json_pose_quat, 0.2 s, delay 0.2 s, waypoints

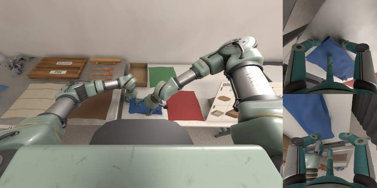R 361 -24 914, 7 34 -94, -70 69 20, 56, tips 0 -36 147, 31 18 147, -31 18 147. L 471 71 815, -2 -2 -100, 96 -26 -1, 54, tips 0 35 147, 31 -18 146, -30 -17 147. Base. Head 0 57. Camera 96 0 1493, 54 0 -84, 0 -100 0
{"right": {"position": [0.361, -0.024, 0.914], "rotation": [0.099, -0.366, 0.913, 0.149], "gripper": 0.056, "thumb": [0.000, -0.036, 0.147], "index": [0.031, 0.018, 0.147], "middle": [-0.031, 0.018, 0.147]}, "left": {"position": [0.471, 0.071, 0.815], "rotation": [0.001, 0.795, 0.606, -0.011], "gripper": 0.054, "thumb": [0.000, 0.035, 0.147], "index": [0.031, -0.018, 0.146], "middle": [-0.030, -0.017, 0.147]}, "base": [0.000, 0.000, 0.000], "head": [-0.002, 0.994]}

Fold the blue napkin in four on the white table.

{"right": {"position": [0.362, -0.024, 0.914], "index": [0.032, 0.018, 0.147]}, "left": {"position": [0.470, 0.071, 0.813], "rotation": [0.000, 0.796, 0.606, -0.007], "gripper": 0.044, "thumb": [0.000, 0.030, 0.147], "index": [0.026, -0.015, 0.146], "middle": [-0.026, -0.014, 0.147]}}
